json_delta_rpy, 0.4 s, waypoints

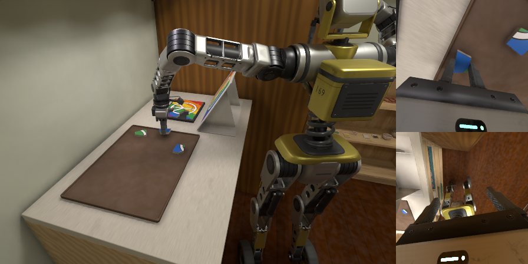R 321 -118 1258, 0 0 -100, 0 -100 0, 110. L 195 608 904, 0 0 -100, -100 4 0, 32. Base. Camera -667 501 1441, 84 -5 -54, -6 -100 0

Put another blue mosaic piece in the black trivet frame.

{"left": {"position": {"x": 0.5, "y": -0.1, "z": 6.8}, "rotation": {"roll": -0.1, "pitch": 0.0, "yaw": 0.3}, "grip": 0.21}, "base": {"forward": -0.2, "left": 0.0, "turn_left": 0.0}}
